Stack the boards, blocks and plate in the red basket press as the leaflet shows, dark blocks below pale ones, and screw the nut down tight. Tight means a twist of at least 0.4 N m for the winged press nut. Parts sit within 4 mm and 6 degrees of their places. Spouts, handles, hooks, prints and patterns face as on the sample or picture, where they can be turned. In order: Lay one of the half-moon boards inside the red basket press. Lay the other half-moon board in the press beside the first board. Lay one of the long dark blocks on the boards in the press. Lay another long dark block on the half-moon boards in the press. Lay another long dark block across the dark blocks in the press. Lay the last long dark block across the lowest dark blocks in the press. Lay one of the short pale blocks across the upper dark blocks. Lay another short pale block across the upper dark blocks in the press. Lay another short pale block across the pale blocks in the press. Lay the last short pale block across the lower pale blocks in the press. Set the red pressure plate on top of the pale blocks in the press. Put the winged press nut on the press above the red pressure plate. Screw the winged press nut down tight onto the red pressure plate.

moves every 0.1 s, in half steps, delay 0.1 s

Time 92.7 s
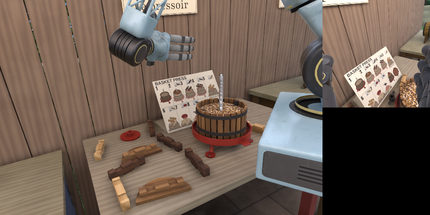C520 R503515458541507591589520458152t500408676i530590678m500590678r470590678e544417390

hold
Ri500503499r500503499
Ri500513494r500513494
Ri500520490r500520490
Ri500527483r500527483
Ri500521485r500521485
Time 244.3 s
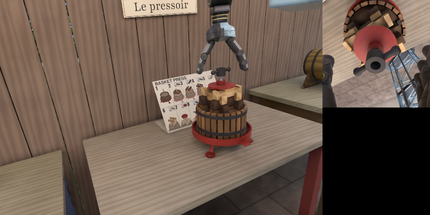C520 R559543469502600491599497485152t500408676i530591678m500590678r470591678e559363444

R517486506501518476500e424506465
R535482515500520473500e418512464
R549480518501520471500e418516466
R559480511500520469500e419522469
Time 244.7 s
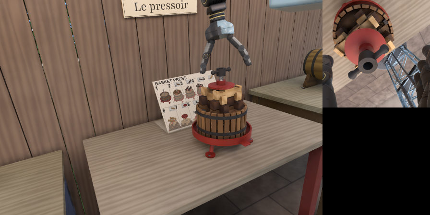C520 R566540471520597490593478470152t500407676i530591678m500590678r470591678e544364437

R563480500500520469500e418528468
R563480486502520470500
R555486478500516478500
R547494477
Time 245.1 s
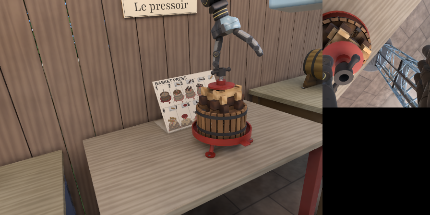C520 R579536469536592486582461457152t500407676i530591678m500590678r470591678e531369432

R543500468500500496500
R540502446
R519502429
R495500424
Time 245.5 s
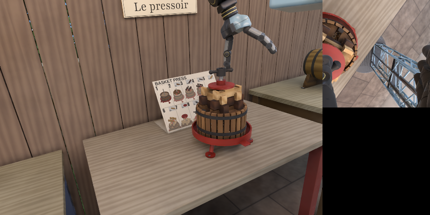C520 R586536459537592486581460457152t500406675i530591678m500590678r470591678e531367431

R467500437
R443502452t500502501
R428502478e465500463
R425502508498500499500e470504474
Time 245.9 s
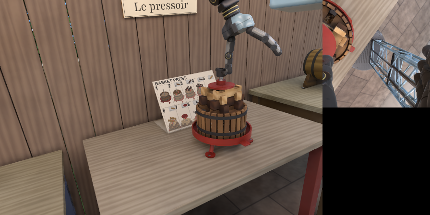C520 R578536448538591486581460457152t500408676i530591678m500590678r470591678e524366422

R435502537t500499499
R453502559
R478502572t500497498
R507502577t500496498
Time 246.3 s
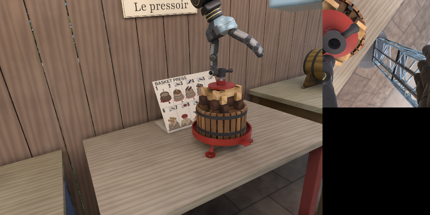C520 R565536457539591485580459457152t500410677i530591678m500590678r470591678e521369422

R536502567
R558502549t500497499
R570502521
R575502492e539492528
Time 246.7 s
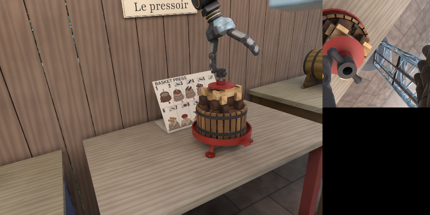C520 R576537470538591485581459458152t500405675i530591678m500590678r470591678e526372431

R566500466
R549500442t500502501
R522500428t500503501
R494500421t500504502
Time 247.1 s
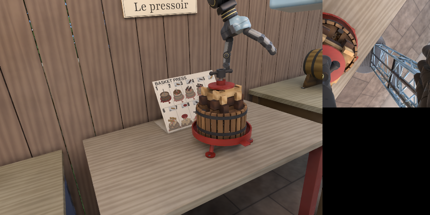C520 R586537461538591485581460457152t500404674i530591678m500590678r470591678e531368432

R467500432t500504502
R444500450
R430502479t500502501
R424502505e469504472
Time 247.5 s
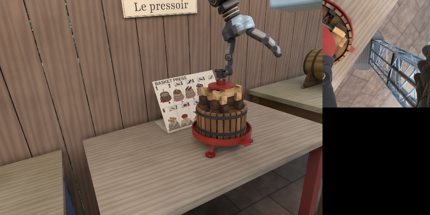C520 R578537449538591486581460457152t500409676i530591678m500590678r470591678e524367423

R434502534e481508488
R451502558t500498499e490514506
R476502571t500497499e501516525
R505502576e512516539
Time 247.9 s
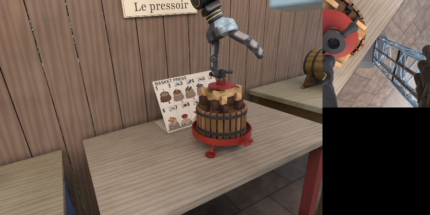C520 R566538457539591485581459457152t500410677i530591678m500590678r470591678e520370423

R533502568t500497499e524512545
R557502552t500497499
R571502524t500498499
R576502495
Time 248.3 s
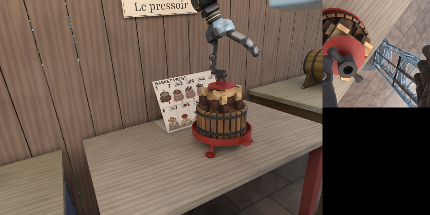C520 R574538470538591485581459458152t500406676i530591678m500590678r470591678e526372432

R566500466t500501500
R551500443
R524500429t500503501
R498500423
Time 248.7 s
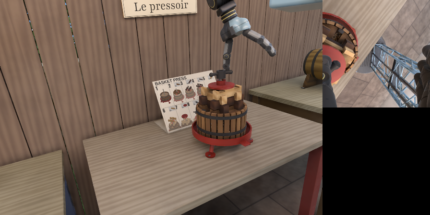C520 R586538460538591486581460457152t500405675i530591678m500590678r470591678e530370433

R468500433t500503501
R445500448t500503501e468494457
R430502474e467498459
R426502501e468504466
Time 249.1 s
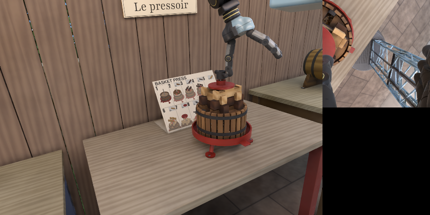C520 R578539449538591486581460457152t500409676i530591678m500590678r470591678e524368424

R435502533t500499500e477510484
R450502556e488514505
R473502560t500497499
R493502550t500496499
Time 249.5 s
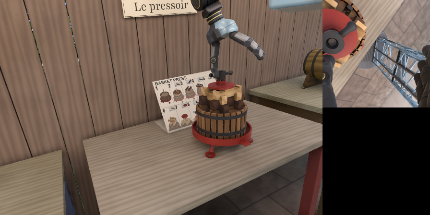C520 R566539456539591485580459457152t500410677i530591678m500590678r470591678e520371423

R503500530
R503500513t500497499
R500500504
Rt500499499
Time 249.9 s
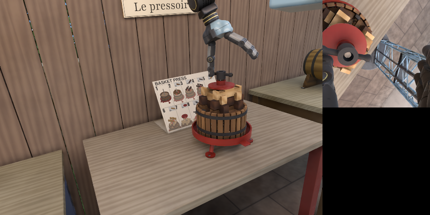C520 R566539462538591485581459458152t500407676i530591678m500590678r470591678e520372425

hold
R505500509
R513500524t500500499
R529502537
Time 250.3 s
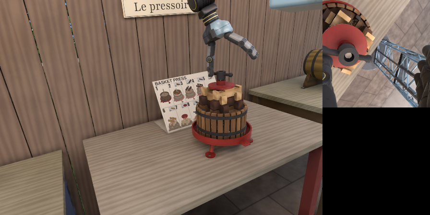C520 R567539464538591485581459458152t500407676i530591678m500590678r470591678e521372426

R549502540
R565502523
R572500500
R564500469t500501501
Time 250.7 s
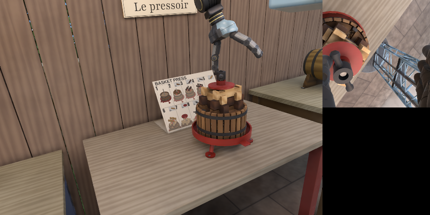C520 R577540469538591485581459458152t500406674i530591678m500590678r470591678e527373434

R551500447e521486506
R527502431t500503502
R503502426
R476500432t500504502
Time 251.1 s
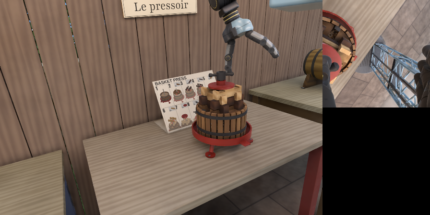C520 R586540456538592486581460457152t500406675i530591678m500590678r470591678e529370433

R451500447t500503502
R435502468
R427502495
R430502524
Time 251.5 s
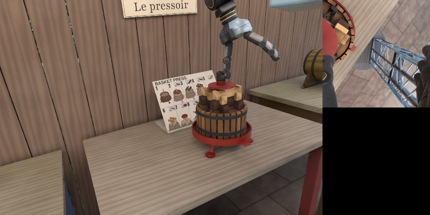C520 R573540449538591486580459457152t500410677i530591678m500590678r470591678e521370423

R443502548t500499499e488510496
R465502565t500498498
R492502574t500496498
R519502570t500495498
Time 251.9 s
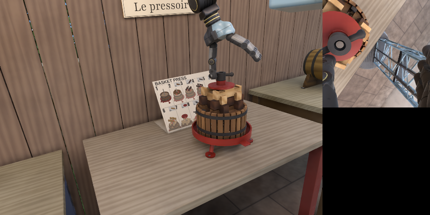C520 R565540459539591485581459457152t500411677i530591678m500590678r470591678e519373425

R545502558
R557500537t500497499
R557500515t500499499
R546500498
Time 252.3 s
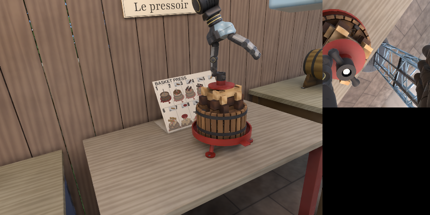C520 R576541469538591485581459458152t500405675i530591678m500590678r470591678e525375433

R536500491
R526500488t500502501
R521500486
R514500489t500505502
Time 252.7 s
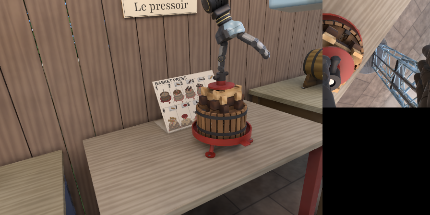C520 R581541468538591485581460458152t500402673i530591678m500590678r470591678e528374435

Rt500507503
Rt500509504
Rt500510505
Rt500511505
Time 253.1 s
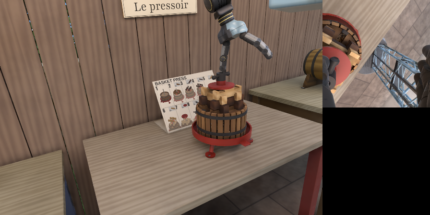C520 R582541467538592486581460457152t500402673i530591678m500590678r470591678e528373435

R505500494t500511505
R509500491t500512505
R512500488t500512506
R513500487t500513506
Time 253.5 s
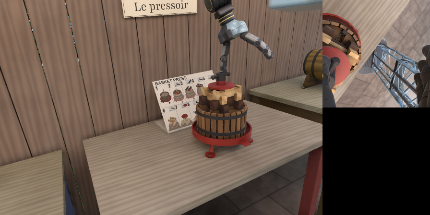C520 R583541467537592486581460457152t500403674i530591678m500590678r470591678e529373435

R512500484t500515506
R513500482t500516507e501500503
R511500483t500517507
Rt500518507
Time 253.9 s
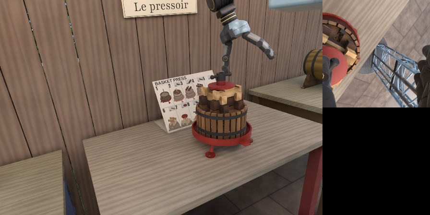C520 R584541465537592487581461456152t500402673i530591678m500590678r470591678e530372435

R508500488t500520508
Rt500521508
Rt500522508
R506486492t500523508
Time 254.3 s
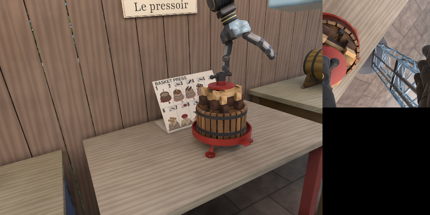C520 R584541465537592487581461456152t500403674i530591678m500590678r470591678e530372435

R502464496t500523508
R501440485
R503420472t500513505
R503414462t500492498
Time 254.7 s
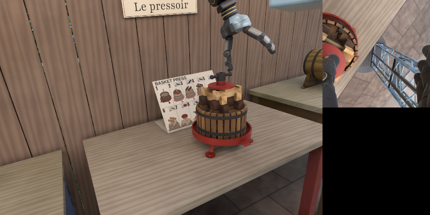C520 R585531463538592486581460457144t500423681i530591678m500590678r470591678e532363426

R506420452t500485495e532432418
R508434453t500486495e531444428
R508452461t500491496
R503472475
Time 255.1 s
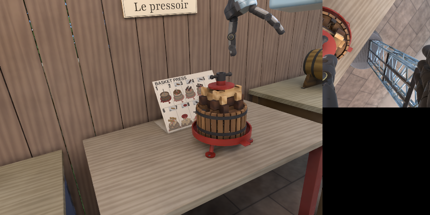C520 R586516454538592486581460457152t500410677i530591678m500590678r470591678e538350410

R501490489
hold
hold
hold
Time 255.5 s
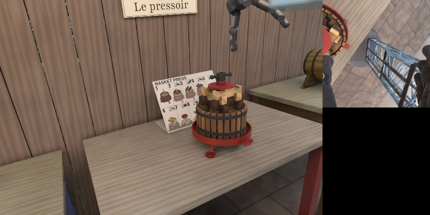C520 R586513451538591486581459457152t500408676i530591678m500590678r470591678e538350408

hold
hold
hold
hold
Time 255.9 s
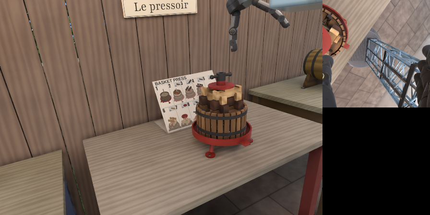C520 R586513451538591485581459457152t500408676i530591678m500590678r470591678e538350409

hold
hold
hold
hold
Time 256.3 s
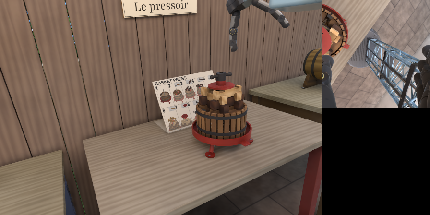C520 R586513451538591485581459457152t500408676i530591678m500590678r470591678e538350409

done
